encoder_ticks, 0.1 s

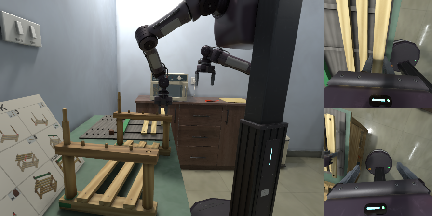R joints 3 0 -37 112 5 -114 33, 376 -13 282, 0 0 -100, 0 -100 0, 110. L joints 40 50 -79 84 -56 -26 -88, 395 272 80, 0 0 -100, -35 -94 0, 29. Torso joints 925. Base. Camera -670 709 367, 91 -37 -21, -37 -93 3
2078,2052,1631,3319,2099,755,2418,110,2503,2618,1150,3008,1412,1747,1048,29,925,0,0,2048

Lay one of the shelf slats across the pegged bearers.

2078,2052,1630,3319,2099,755,2418,110,2515,2683,1172,3131,1348,1734,1113,1,925,0,0,2048
